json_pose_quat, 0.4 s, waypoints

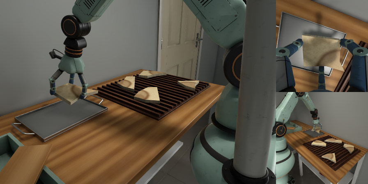R 562 163 987, 29 7 -95, -19 -97 -13, 106, tips 0 -63 147, 53 29 147, -52 28 147. Base. Camera -92 547 1261, 58 -73 -38, -79 -62 -1
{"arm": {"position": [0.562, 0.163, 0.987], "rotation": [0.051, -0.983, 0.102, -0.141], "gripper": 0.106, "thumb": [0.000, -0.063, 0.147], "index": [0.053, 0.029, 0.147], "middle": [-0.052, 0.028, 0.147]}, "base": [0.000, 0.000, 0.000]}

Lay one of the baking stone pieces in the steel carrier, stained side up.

{"arm": {"position": [0.588, 0.259, 0.972], "rotation": [0.031, -0.984, 0.169, -0.045], "gripper": 0.091, "thumb": [0.000, -0.038, 0.146], "index": [0.020, 0.007, 0.142], "middle": [-0.019, 0.010, 0.142]}}
